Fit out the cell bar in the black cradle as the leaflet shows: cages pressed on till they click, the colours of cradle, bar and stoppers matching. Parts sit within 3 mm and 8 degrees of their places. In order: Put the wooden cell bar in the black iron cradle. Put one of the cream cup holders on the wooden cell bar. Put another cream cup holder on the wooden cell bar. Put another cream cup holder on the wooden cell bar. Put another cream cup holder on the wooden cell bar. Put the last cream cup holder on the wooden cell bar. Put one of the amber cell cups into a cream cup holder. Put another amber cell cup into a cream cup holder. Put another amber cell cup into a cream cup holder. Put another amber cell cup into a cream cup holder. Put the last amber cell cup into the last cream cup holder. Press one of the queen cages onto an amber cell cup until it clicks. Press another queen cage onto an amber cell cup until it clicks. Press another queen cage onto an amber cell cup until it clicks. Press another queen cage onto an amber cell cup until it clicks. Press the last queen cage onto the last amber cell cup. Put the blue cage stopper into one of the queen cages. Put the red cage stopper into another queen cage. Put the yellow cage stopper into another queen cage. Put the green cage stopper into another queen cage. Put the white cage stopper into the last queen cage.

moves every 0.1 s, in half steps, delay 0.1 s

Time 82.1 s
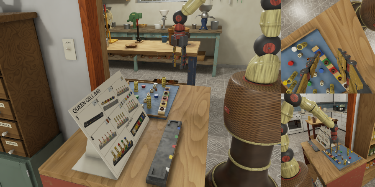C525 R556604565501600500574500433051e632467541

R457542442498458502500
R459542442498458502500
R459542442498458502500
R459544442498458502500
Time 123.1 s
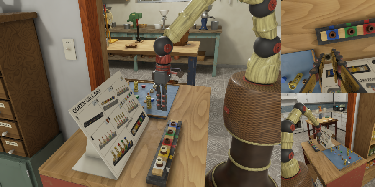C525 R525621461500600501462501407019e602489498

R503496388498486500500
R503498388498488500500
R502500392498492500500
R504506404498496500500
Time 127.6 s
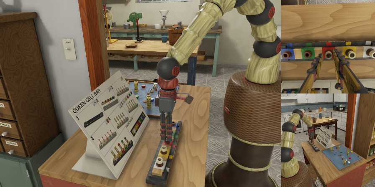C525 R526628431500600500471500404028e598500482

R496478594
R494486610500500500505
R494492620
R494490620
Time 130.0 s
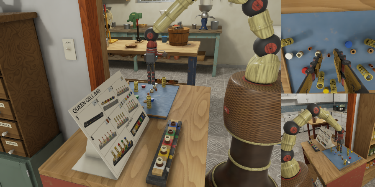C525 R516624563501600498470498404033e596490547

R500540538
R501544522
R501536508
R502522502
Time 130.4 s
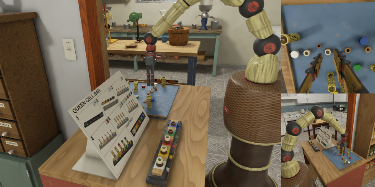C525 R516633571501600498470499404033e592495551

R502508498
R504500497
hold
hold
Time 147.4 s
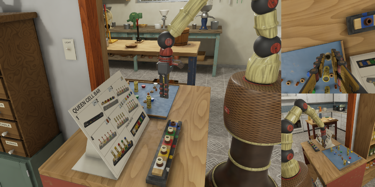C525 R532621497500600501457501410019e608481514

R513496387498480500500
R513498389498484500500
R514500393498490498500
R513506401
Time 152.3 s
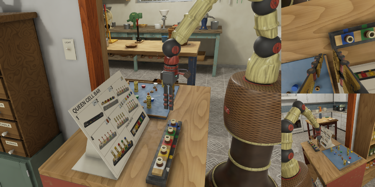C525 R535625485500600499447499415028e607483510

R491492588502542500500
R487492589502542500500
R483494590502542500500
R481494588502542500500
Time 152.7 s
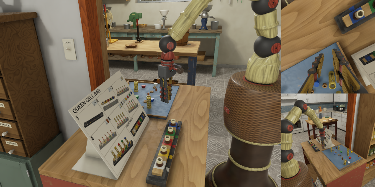C525 R531624505500600500422500437024e606482518

R479494586500540500500
R477494586500540500500
R475492587502542500500
R472494585502542500500
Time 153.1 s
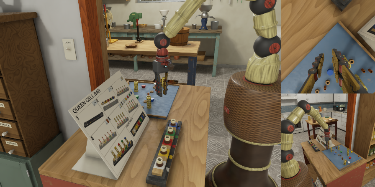C525 R527624520501600499409500458024e604483526

R470492583502542502500
R468494584502540502500
R468494584502540502500
R468498584500540500500
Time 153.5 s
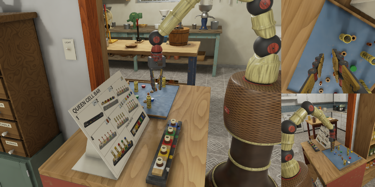C525 R519623538500600500401500489024e600486533

R468504584500540500500
R470510581500532500500
R471516575502520502500
R475524562502510502500
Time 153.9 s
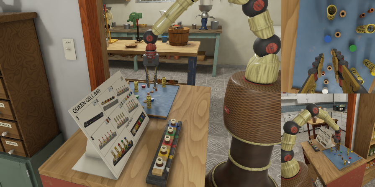C525 R513626552501600499400501508024e595491541

R481530549
R489538532
R493542521
R499536508
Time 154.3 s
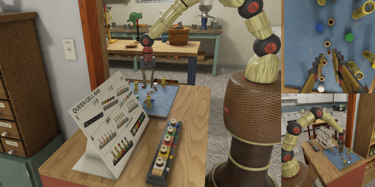C525 R510635561501600499400501510024e589497545

R502524502
R502508498
hold
hold
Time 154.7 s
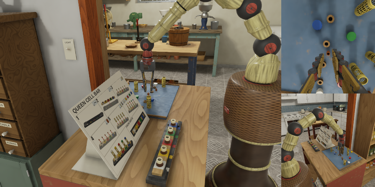C525 R510637561500600500400500510024e588499546

hold
hold
hold
R503498495
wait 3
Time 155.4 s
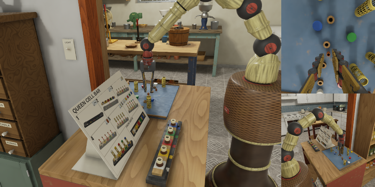C525 R510637560500600500400500510024e588499546

R500510500
R500522502
R502526502
R502516500500500500484
R502506500
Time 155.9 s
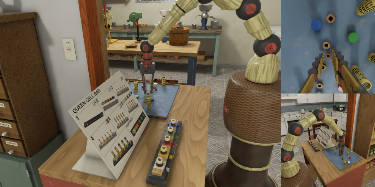C525 R510642560500600500400501510024e586501546

hold
hold
hold
hold
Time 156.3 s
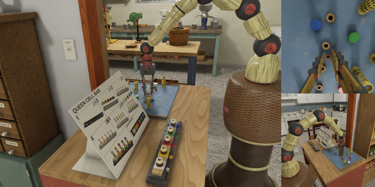C525 R510642560500600500400500510021e586502546

hold
hold
R502496498500500500497
R502496498500500500497
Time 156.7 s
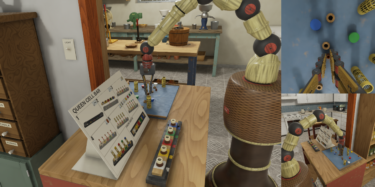C525 R510642560501600500400501510010e586502546

R502494500500500502497
R504480499500500502497
R503462495500500500497
R504444487500500500497
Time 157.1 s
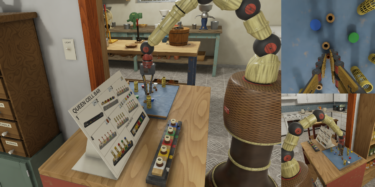C525 R510639560500600500400500510010e587499546

R507440479500500500497
R509444466500500500497
R512452458500498500497
R514460445500496498497
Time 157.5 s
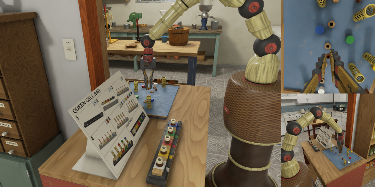C525 R511630555500600500400500509010e592493542

R517466437500494498500
R519470426500488500500
R522478416500484500497
R524482403500476500500
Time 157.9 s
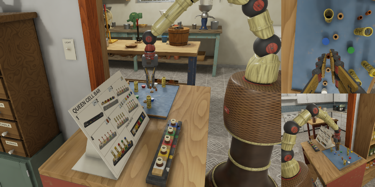C525 R514624542500600500400500503010e597488535

R527488395498470498500
R526492389498466500500
R523494387498466498500
R519494386498466500500
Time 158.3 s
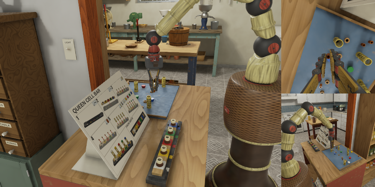C525 R519622521500600501402500483010e600485524

R517492386498466500500
R513494385498464500500
R509492385498464498500
R507494386498466498500
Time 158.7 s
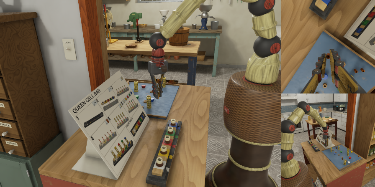C525 R522621494500600501410500457010e602486514

R503494386498466500500
R501494385498466500500
R497492385498466500500
R495492385498466500500
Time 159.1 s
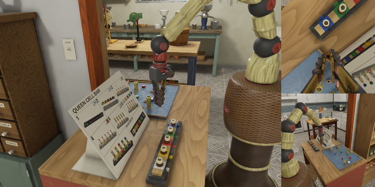C525 R522621474500600501421501439010e601489503

R493492386498464500500
R493494386498464500500
R491492386498466500500
R491492386498466500500
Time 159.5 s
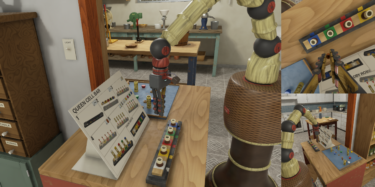C525 R520620450500600501438501422010e598495491

R491492388498466500500
R491492388498466500500
R491494386498468500500
R491492386498472500500
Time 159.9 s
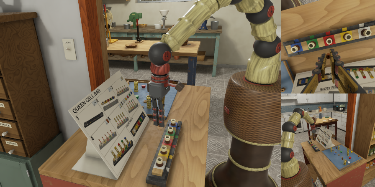C525 R518619424500600501461501408010e595503479

R493494388498480500500
R492496392498488500500
R493502400
R495512424
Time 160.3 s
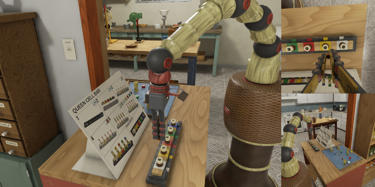C525 R516619404501600501470501405010e592517467

R499522452
R501522480
R501516496
R503506504
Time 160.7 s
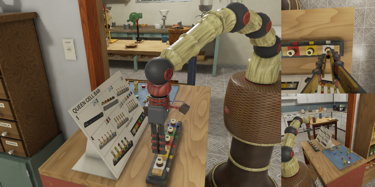C525 R515623395501600501470501405010e591524462

hold
R502498502498500500500
hold
hold
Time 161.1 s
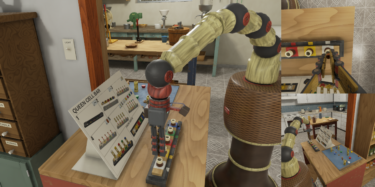C525 R515624395501600500470500405010e591524462

R503504506
R503512506
R503518506
R502516502
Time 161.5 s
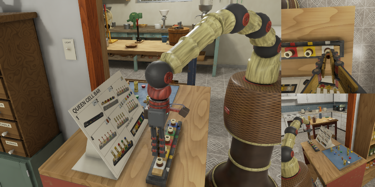C525 R515626395501600500470500405010e591525462

R502512502
R505508503
R503506504
R503506504
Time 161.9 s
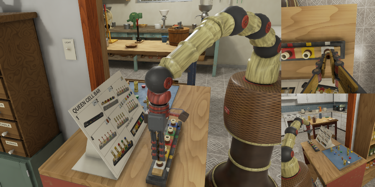C525 R515630395501600500470500405010e590527462

hold
hold
hold
hold
R502498502500500500508
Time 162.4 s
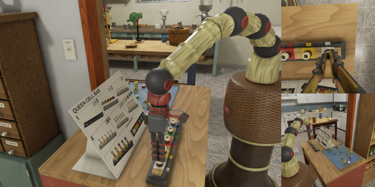C525 R515631395501600500470500405010e590527462

hold
hold
hold
hold
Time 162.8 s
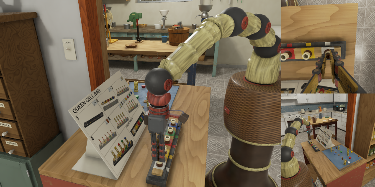C525 R515631395501600500470500405017e590528462

R505496503
hold
R505490503
R503472504
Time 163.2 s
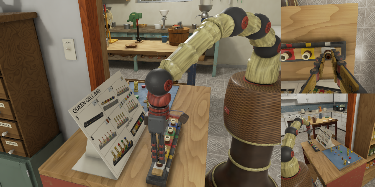C525 R515631395501600500470500405018e590527462

R503454508
R504440516
R508442525
R507448535
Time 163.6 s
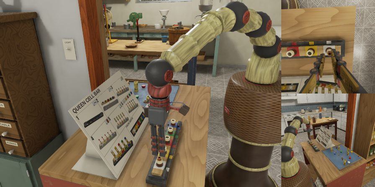C525 R516621397501600500470500405018e592520464

R509456545500498500506
R511464559
R515468571
R516474580
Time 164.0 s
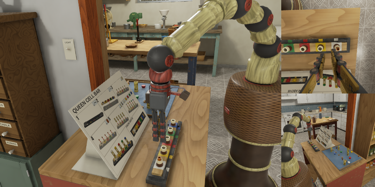C525 R517614408500600500471500404019e595509472

R519482588
R519490598
R522494604
R521496612
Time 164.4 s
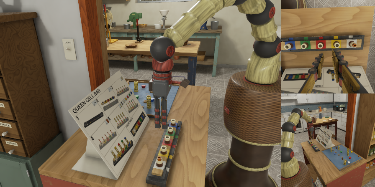C525 R521613429500600499471499404024e599498482

R523498614
R522500616
R521500614502502500500
R521500614
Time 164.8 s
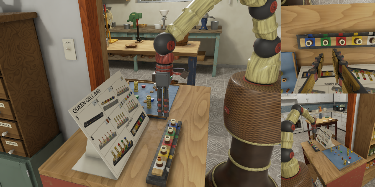C525 R525613449500600499471499404024e604489494

R523500614
R519500612
R516502609
R509502598
